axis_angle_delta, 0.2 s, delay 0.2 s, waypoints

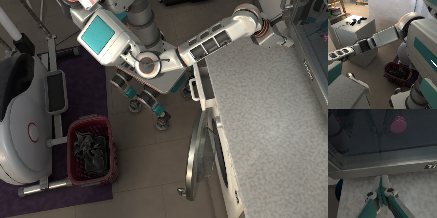R 730 67 1082, 44 55 -71, 78 -63 0, 0. L 364 164 1430, -20 -85 -48, -91 34 -23, 144. Camera 890 -696 1989, -37 29 -88, 79 60 -14

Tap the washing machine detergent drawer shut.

right position: -1.6 -1.8 0.0
left position: 0.0 0.0 0.0
